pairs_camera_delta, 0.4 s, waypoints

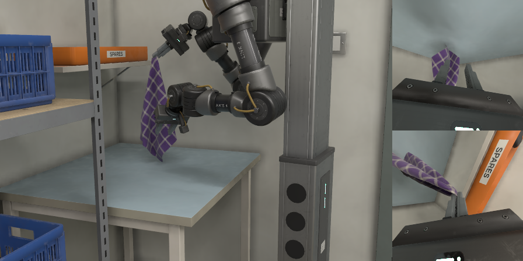R -154 -289 1755, -78 60 19, -60 -63 -50, 2. L -114 1 1613, -33 56 76, -93 -4 -37, 36. Base. Camera 1236, -1 -98 -18

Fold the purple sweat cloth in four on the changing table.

R: position x=-1 y=-1 z=-1 rotation rx=-13.7 ry=+10.2 rz=+2.3 grip=-1 | L: position x=+0 y=+0 z=+0 | base forward=+0 left=+0 turn_left=+0.0
